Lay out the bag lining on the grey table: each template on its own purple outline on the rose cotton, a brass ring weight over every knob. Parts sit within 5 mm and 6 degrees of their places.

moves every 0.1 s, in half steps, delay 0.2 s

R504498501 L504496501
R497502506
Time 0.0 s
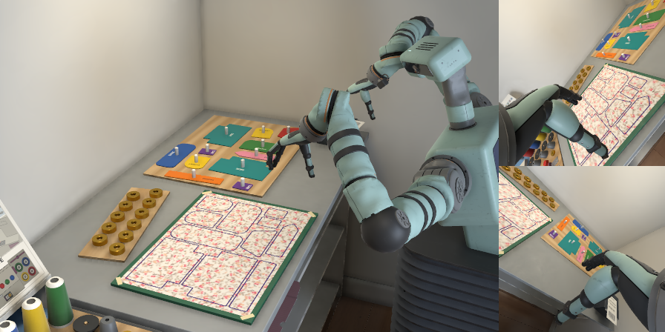C526 R579657649504600500417504555080t513490603i518589604m503590605e634610702 L526657561500600501586500449081t513510603i518411604m503410605e565654490

R488508512
R472518522500500502500
R458530536
R447540550500500502500
R440546561499500504500
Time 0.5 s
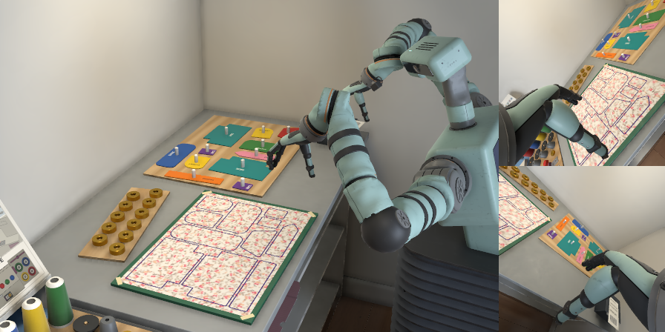C526 R573662654504600500417503555080t513490603i518589604m503590605e632614704 L526657561500600501586500449081t513510603i518411604m503410605e565654490

R438550569501500504500
R441550576501500504500
R450546575
R456540572501500504500
R468532560501500504500
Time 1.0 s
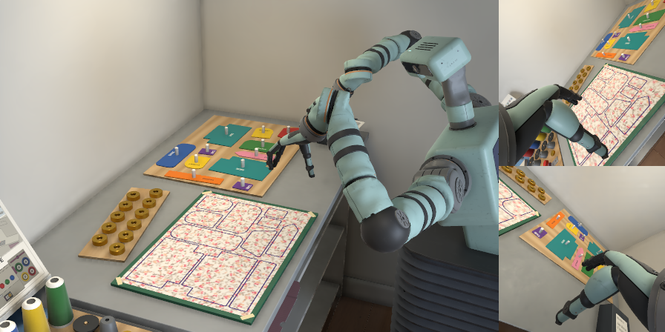C526 R556676672502600500417502555080t513490603i518589604m503590605e630626711 L526657561500600501586500449081t513510603i518411604m503410605e565654490

R481522542
R490510525
R498502510500500502500
hold
hold
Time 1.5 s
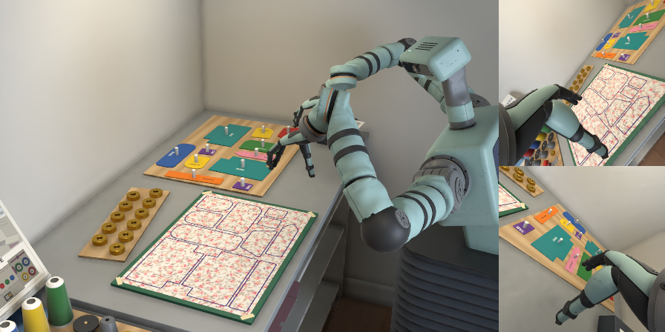C526 R551682682501600500417501555080t513490603i518589604m503590605e630631714 L526657561500600501586500449081t513510603i518411604m503410605e565654490

hold
hold
R504496501
R504494501
R504494501
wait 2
B500500501
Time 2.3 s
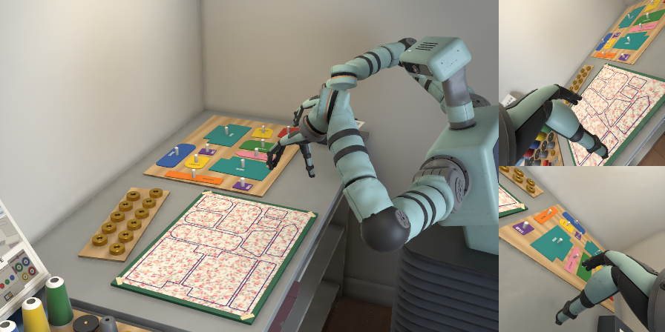C526 R551681682500600500417500555080t513490603i518589604m503590605e631631714 L526657561500600501586500449081t513510603i518411604m503410605e565654490

B503500507
B508501519
B513502532
R498500500 B518504544
B522505554
B525505562
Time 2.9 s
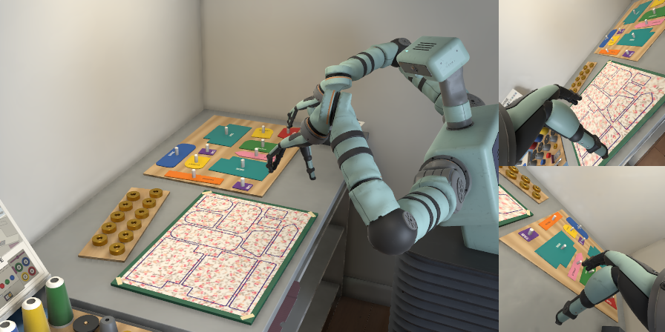C526 R543681677500600500414500551080t513490603i518589604m503590605e621631714 L525657555500600501589500454081t513510603i518411604m503410605e568654486

B528505568
B530506573
B531506575
B530506574
B529506572
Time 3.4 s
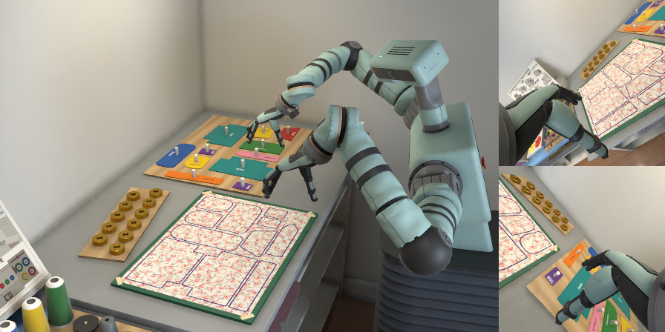C526 R511681650500600500404500528080t513490603i518589604m503590605e578631704 L523657527500600501597500476081t513510603i518411604m503410605e581654470

B527506568
B525505561
B521504551
B517503541
B512502530
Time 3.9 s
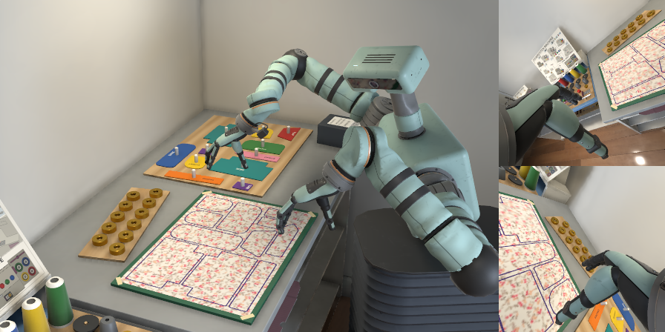C526 R485681612500600500400500502080t513490603i518589604m503590605e536630682 L528657496500600501600500503081t513510603i518411604m503410605e600654457

B507501517
hold
hold
hold
hold
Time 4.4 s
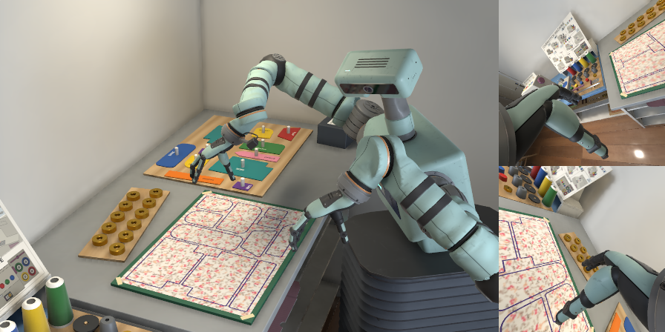C526 R478681596500600500400500493080t513490603i518589604m503590605e522630671 L532657485500600501599500512081t513510603i518411604m503410605e607654453

hold
E495501
E477505
E447511
E413517
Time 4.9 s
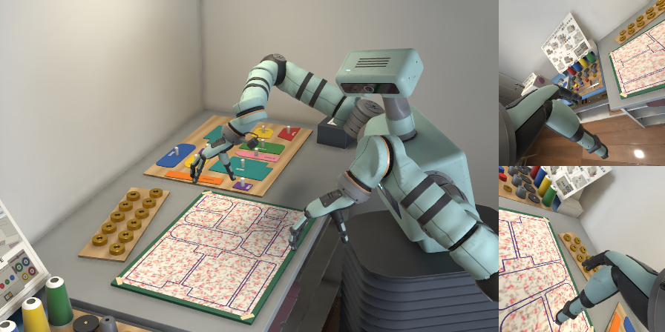C526 R478681596500600500400500493080t513490603i518589604m503590605e522631671 L532657485500600501599500512081t513510603i518411604m503410605e607654453

E384523
E366527
E361528
E369526
E390522
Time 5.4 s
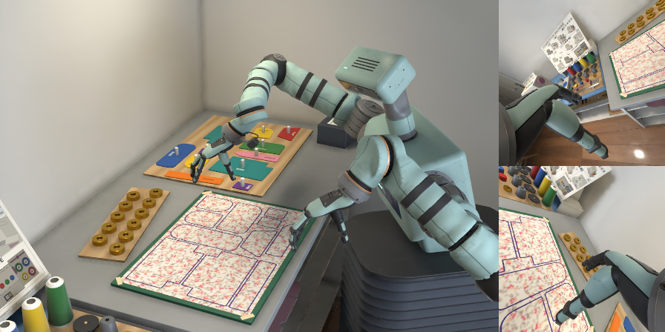C526 R478681597500600500400500493080t513490603i518589604m503590605e522631671 L532657486500600501599500512081t513510603i518411604m503410605e607654453

E421516
hold
hold
hold
hold
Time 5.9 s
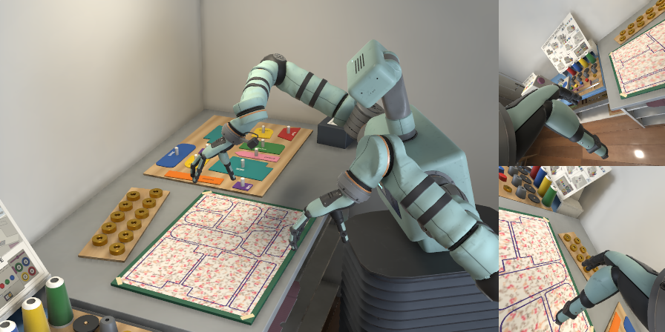C526 R478681597500600500400500493080t513490603i518589604m503590605e522630671 L532657486500600501599500512081t513510603i518411604m503410605e607654453

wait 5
Ri501500500m501500500
Ri502500500
Rm502500500
hold
hold
hold
hold
R502498510500502500500t500504501i500493501m500496500
R501500520500506500500t500509501i500487501m500490500
R496502546500514500500t500511501i500486501m500488500
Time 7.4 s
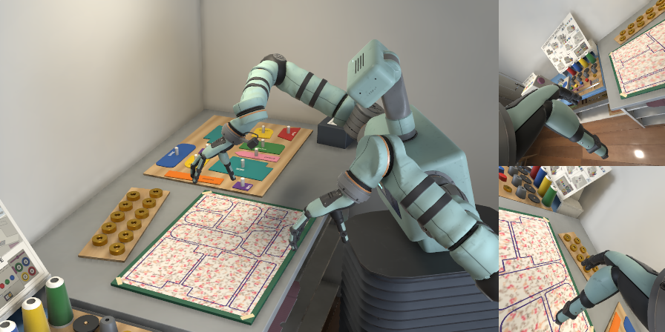C526 R478681597500600500400500493080t513490603i520589604m506590605e522630671 L532657486500600501599500512081t513510603i518411604m503410605e607654453

R491504574500522500500t500513500i500489500m500488500
R487508602498528500500t500511500i500489500m500488500
R486512618500532500500t500511500i500495500m500488500
R486516624500536500500t500506500i500496500m500495500
R484518625500538502500t500504500i500497500m500495500
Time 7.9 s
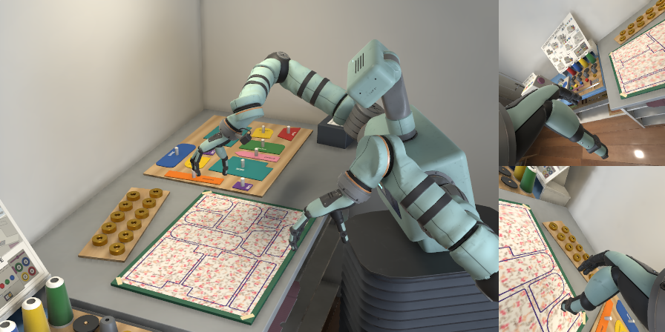C526 R475683612500600499400500508054t513505605i520571606m505574605e526632681 L532657486500600501599500512081t513510603i518411604m503410605e607654453

R484520625502538500500t500500499i500499500m500499500
R484522625502538500500t500508499i500496499m500495499
R484524625502538500500t500501500i500499500m500499500
R484526625502536501500t500506500i500497500m500497500
R486528624500536502500t500499500i500501500m500501500
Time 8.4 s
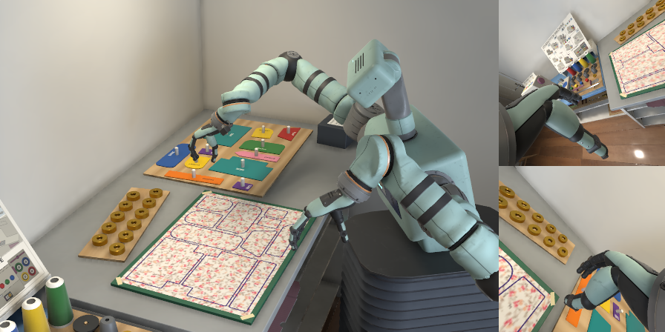C526 R469689646500600499409501542040t513512604i520566605m505566605e536636696 L532657486500600501599500512081t513510603i518411604m503410605e607654453

R484528625500538500500t500499500
R483528623502536500500
R484530619502534501500
R487526602502530501500
R490520582500526502500
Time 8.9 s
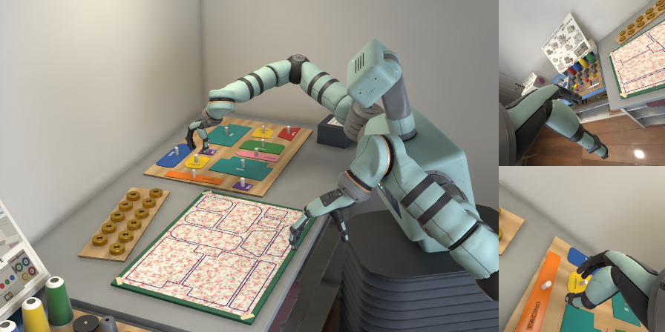C526 R463697680501600499429501571038t513514604i520565605m505565605e543641703 L532657486500600501599500512081t513510603i518411604m503410605e607654453

R495512550500516502500
R497504523502506500500
R499500506502502500500
hold
hold
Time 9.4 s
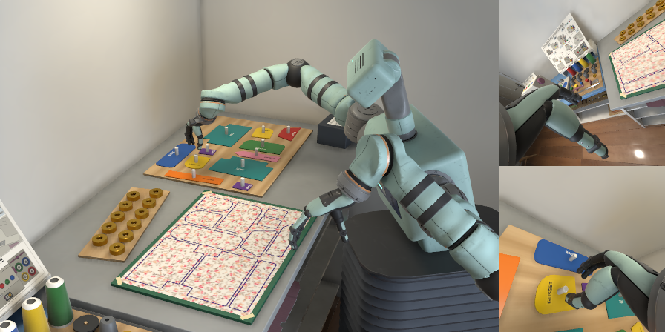C526 R459703698500600500444500583039t513514604i520565605m505565605e543644704 L532657486500600501599500512081t513510603i518411604m503410605e607654453

hold
R502496500
hold
R501496498
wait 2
R502496500
hold
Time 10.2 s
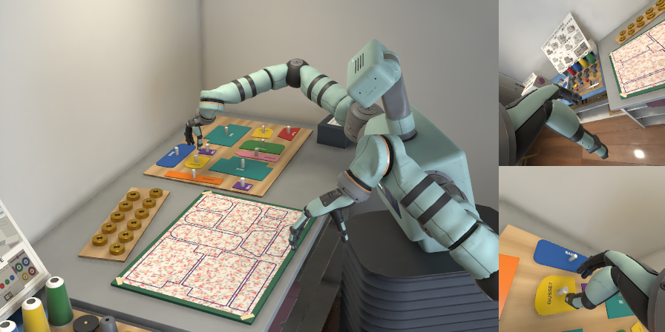C526 R459703698500600500444500583039t513514604i520565605m505565605e542644704 L532657486500600501599500512081t513510603i518411604m503410605e607654453

R502498500t500502500i500497500m500498500
R504508499t500505500i500495500m500495500
R504520499
R504534499t500504500i500496500m500495500
R504542501t500503500i500496500m500496500
R502538501t500503500i500496500m500496500
R502528500t500503500i500496500m500496500
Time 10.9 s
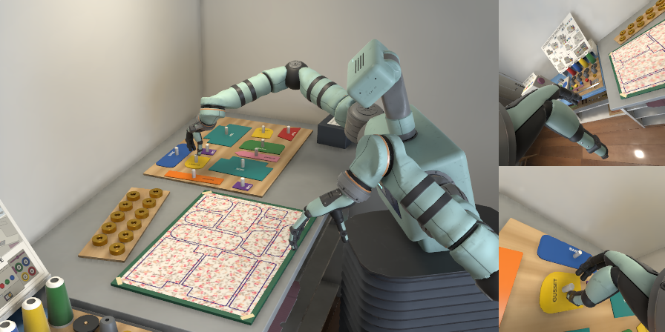C526 R459709698500600500444500583028t513519604i520560605m505559605e542645704 L532657486500600501599500512081t513510603i518411604m503410605e607654453

R502516500t500503500i500496500m500496500e491502496
R502502500t500504500i500496500m500496500
Rt500504500i500496500m500496500
Rt500504500i500495500m500496500
Rt500504500i500495500m500495500
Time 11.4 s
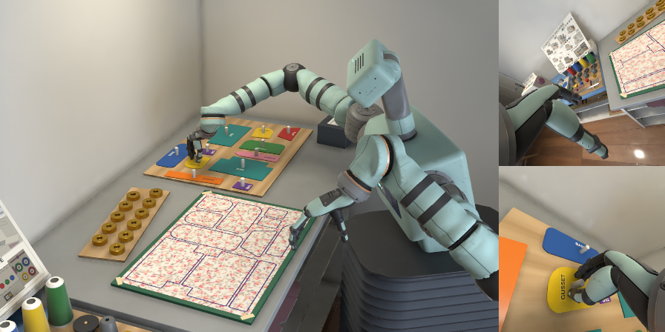C526 R459715698500600500444500583018t513523604i520554605m505553605e540647703 L532657486500600501599500512081t513510603i518411604m503410605e607654453

Rt500504500i500495500m500495500
Rt499504500i500495500m500495500
Rt499504500i500495500m500495500
Rt500499500m500500499
Rt500504499i500498499m500499499
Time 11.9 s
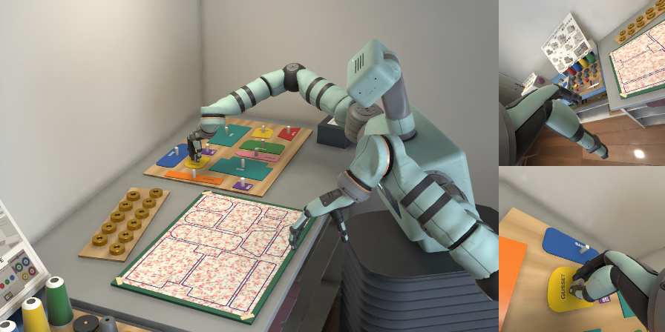C526 R459714698500600500444500583006t513528605i520547606m505547606e540647703 L532657486500600501599500512081t513510603i518411604m503410605e607654453

R502496500t501505498i500500499
R502482500t501507498i500499499m500497499
R502466500
R503450495499496502500t500504499i499497499
R507442484498490500500
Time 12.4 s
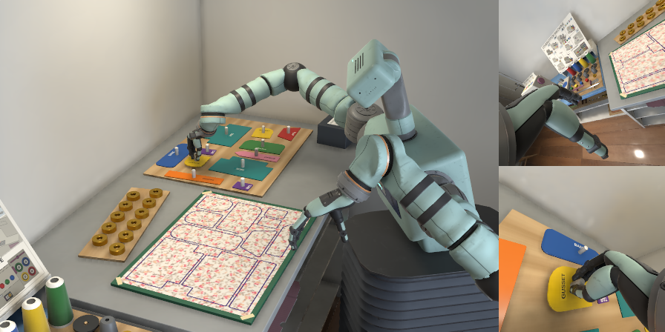C526 R459712698500600500444500583005t513529604i521547605m506547605e541647703 L532657486500600501599500512081t513510603i518411604m503410605e607654453

R509452461500478500500
R514468437500464500500
R520484417500450500500
R522492400500440500500
R525496394500436500500
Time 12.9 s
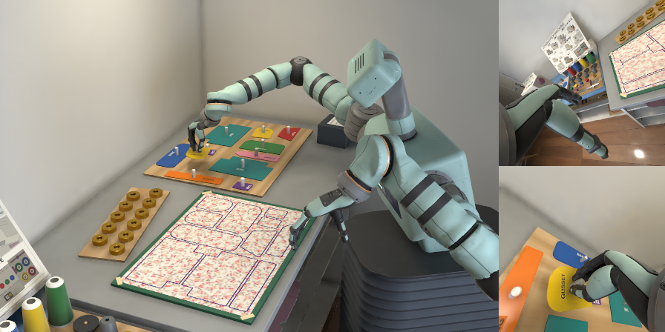C526 R462702688500600500428500569005t513528604i520546605m506547605e545643705 L532657486500600501599500512081t513510603i518411604m503410605e607654453

R524498392498434500500
R524498390498434499500
R524498390498434499500e485494489
R524498392498434500500
R525498394498436500500
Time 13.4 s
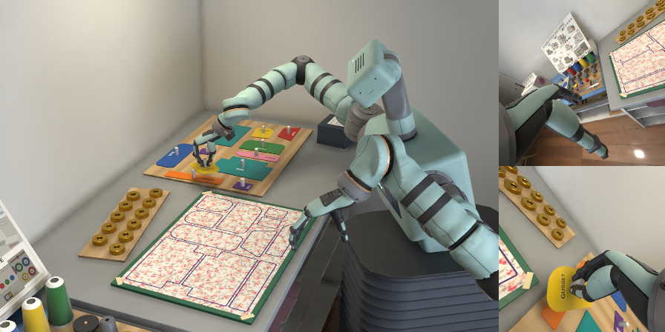C526 R470701659500600500401500516005t513528604i520546605m506547605e547642706 L532657486500600501599500512081t513510603i518411604m503410605e607654453

R523504396498438499500
R521514405500444498500
R516530428498458500500
R510540455498472500500
R507538478498484499500
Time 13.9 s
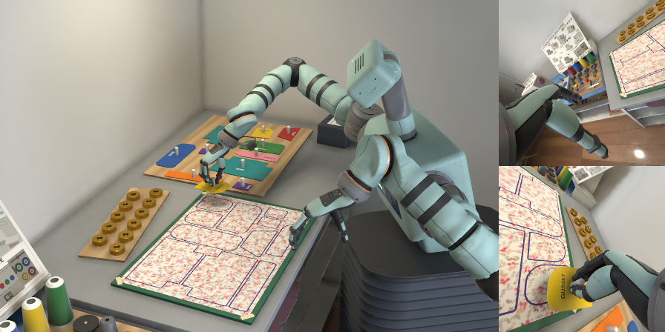C526 R476704632500600501408500461005t513528604i520546605m506547605e540642701 L532657486500600501599500512081t513510603i518411604m503410605e607654453

R504530493
R502514500
R502502501
hold
hold
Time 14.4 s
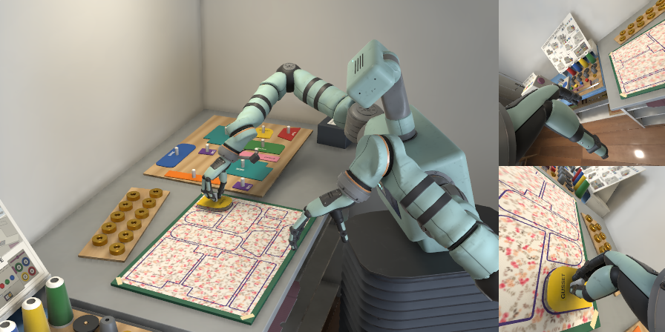C526 R478712627501600499412500452005t513528604i520546605m506547605e536646699 L532657486500600501599500512081t513510603i518411604m503410605e607654453

hold
hold
R500498502
hold
hold
R502496501
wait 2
R502502500500498502500
R503508497502496501500
R503508497
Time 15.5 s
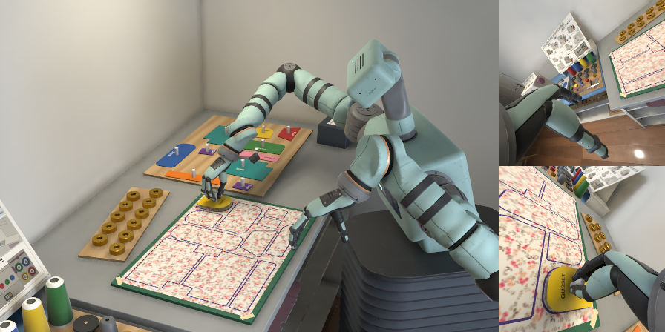C526 R477712628501600499412500452005t513528604i520546605m506547605e536646699 L532657486500600501599500512081t513510603i518411604m503410605e607654453

R502506500
hold
hold
hold
Rt500502500i500499500m500499500
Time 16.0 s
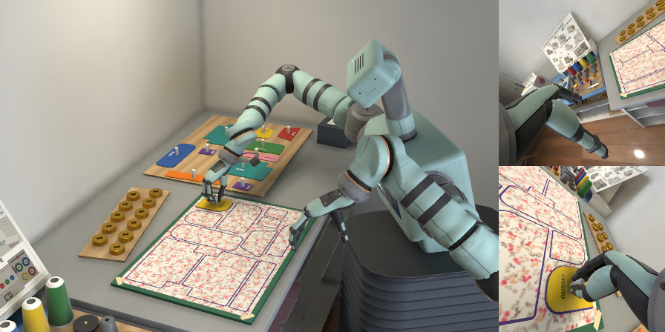C526 R478714627500600500413500451005t513528604i520546605m506547605e535647699 L532657486500600501599500512081t513510603i518411604m503410605e607654453

R502500501499500502500t500501500i500499500m500499500
Rt500499500i500501500m500501500
Rt500498500i500502500m500502500
Rt500498500i500503500m500503500
R502496500t500497500i500503500m500503500
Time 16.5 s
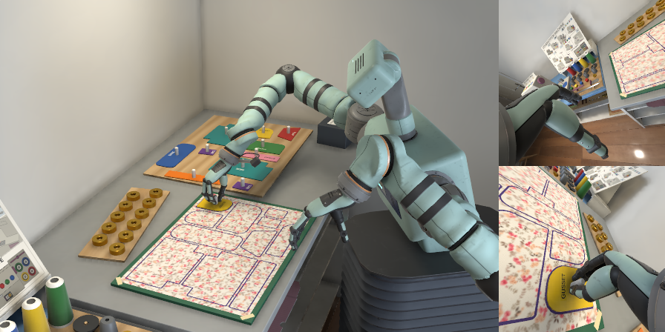C526 R478714627499600500413499451007t513527605i520547605m506547605e536647699 L532657486500600501599500512081t513510603i518411604m503410605e607654453

R502484500t500492500i500510500m500510500
R500468502t500493500i500510500
R500456508500502500500t500496500m500507500
R496454519500506500500
R487464542500516500500
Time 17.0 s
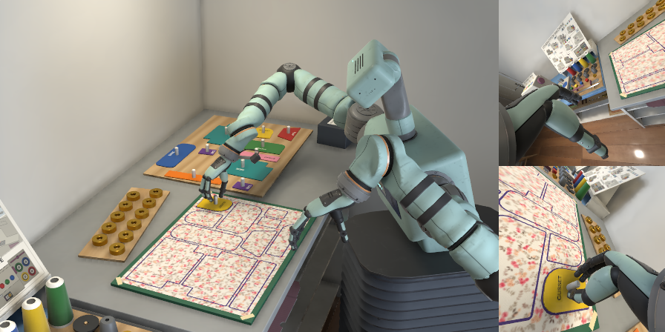C526 R477710628499600500413499451024t513520605i520557605m506557605e536646700 L532657486500600501599500512081t513510603i518411604m503410605e607654453

R476476571500528500500
R467488596500538500500e526492516
R461494614500544500500
R459496623500546500500
R457500625500548500500
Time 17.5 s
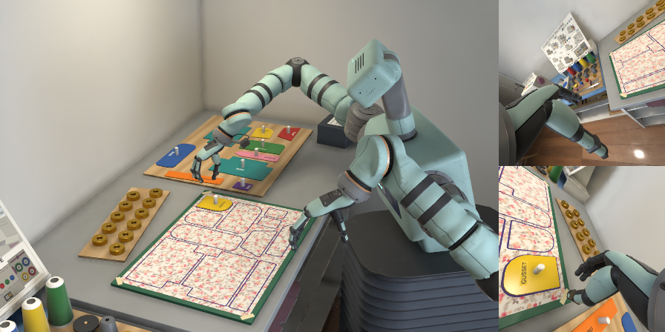C526 R469704648499600499403499477026t513520605i520559605m506559605e544643705 L532657486500600501599500512081t513510603i518411604m503410605e607654453

R457498623502548500500
R459498623502548501500
R459498623502548501500
R457498623502548501500
R456498621502548501500e469508481
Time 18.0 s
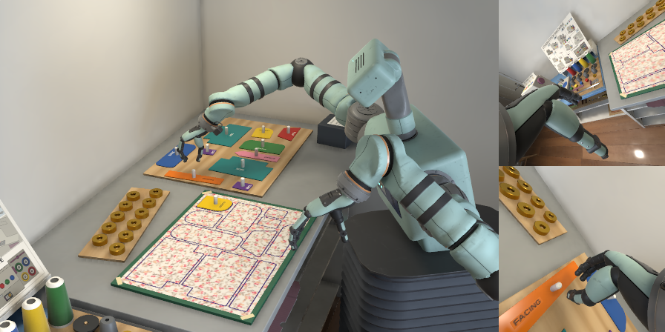C526 R457704678500600499402500517027t513520605i520559605m506559605e546644706 L532657486500600501599500512081t513510603i518411604m503410605e607654453

R459498616502546501500
R464500601502540501500
R472506583502532501500
R483508551502522501500
R493506524
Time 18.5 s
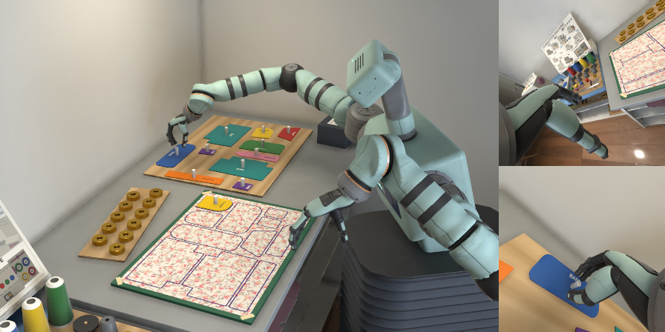C526 R444705708500600500417500555026t513520605i520559605m506559605e539647702 L532657486500600501599500512081t513510603i518411604m503410605e607654453

R498502509502504501500
hold
R501498498500500500500
hold
hold
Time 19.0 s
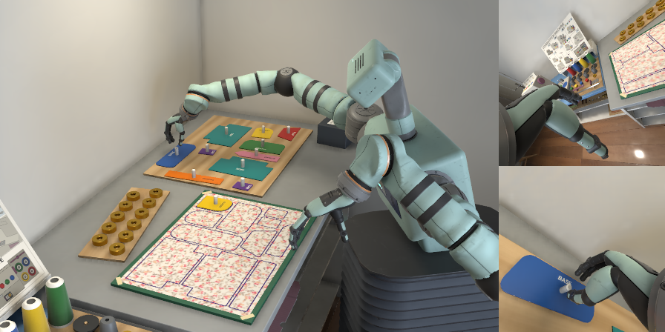C526 R442706713499600500421499562026t513520605i520559605m506559605e535649699 L532657486500600501599500512081t513510603i518411604m503410605e607654453

hold
hold
R504496499
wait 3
R501514498t500507500i500494500m500495500
R501532498
R504536499i500494500m500495500
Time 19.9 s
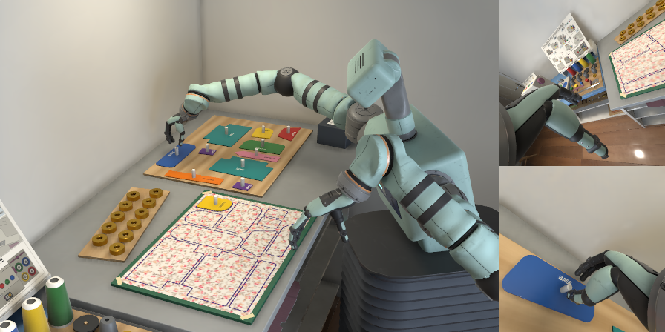C526 R442707713499600500421499561026t513520605i520559605m506559605e535649699 L532657486500600501599500512081t513510603i518411604m503410605e607654453

R502530500t500505500i500494500m500495500
R502516500t500505500i500494500m500495500
Rt500505500i500494500m500495500
Rt500505500i500494500m500494500
Rt500501500i499493500m500496500
